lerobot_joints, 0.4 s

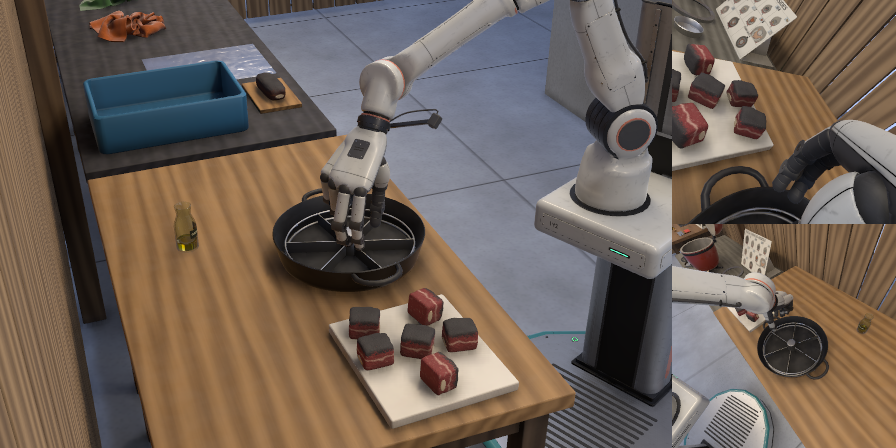R joints 34 16 107 32 48 -93, 596 -225 120, -1 0 -100, 96 28 -1, 65, tips 22 23 177, 34 110 178, 9 110 178, -14 58 89, -31 56 83. Torso joints 495. Camera 1654 835 1042, -58 -63 -52, -72 69 -2
{"j1.pos": 34.2, "j2.pos": 16.2, "j3.pos": 106.8, "j4.pos": 32.1, "j5.pos": 47.6, "j6.pos": -93.1, "grip.pos": 48, "thumb_x.pos": 21.8, "thumb_y.pos": 23.2, "thumb_z.pos": 176.8, "index_x.pos": 34.1, "index_y.pos": 109.9, "index_z.pos": 177.9, "middle_x.pos": 8.5, "middle_y.pos": 109.7, "middle_z.pos": 177.7, "ring_x.pos": -14.5, "ring_y.pos": 57.9, "ring_z.pos": 88.5, "little_x.pos": -30.8, "little_y.pos": 55.6, "little_z.pos": 82.5, "t1.pos": 494.6}

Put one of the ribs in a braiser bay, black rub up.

{"j1.pos": 24.2, "j2.pos": 16.8, "j3.pos": 105.4, "j4.pos": 31.5, "j5.pos": 45.5, "j6.pos": -88.2, "grip.pos": 48, "thumb_x.pos": 21.9, "thumb_y.pos": 22.5, "thumb_z.pos": 176.8, "index_x.pos": 34.1, "index_y.pos": 110.0, "index_z.pos": 177.8, "middle_x.pos": 8.5, "middle_y.pos": 109.9, "middle_z.pos": 177.7, "ring_x.pos": -14.5, "ring_y.pos": 57.9, "ring_z.pos": 92.4, "little_x.pos": -30.1, "little_y.pos": 55.6, "little_z.pos": 83.8, "t1.pos": 494.6}
